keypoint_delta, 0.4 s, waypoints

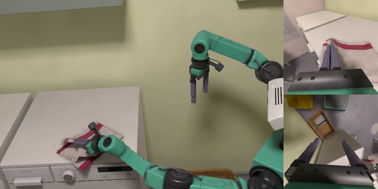R 181 746 1076, 0 100 0, -64 0 -76, 80. L -345 875 973, -76 36 54, 58 0 82, 2. Camera 1799, -5 56 83, 100 8 0

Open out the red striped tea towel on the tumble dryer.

R501500500500500500500499500 L572417567507464523509464533
